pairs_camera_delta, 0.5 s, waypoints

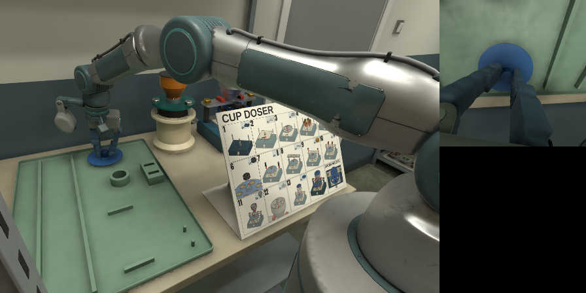R -384 18 805, -20 81 55, -95 -1 -33, 22. Base. Camera 483, 8 -86 -50

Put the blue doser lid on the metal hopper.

position x=+14 y=-159 z=-92 rotation rx=-0.1 ry=+2.5 rz=+1.5 grip=-22 | base forward=+0 left=+0 turn_left=+0.0
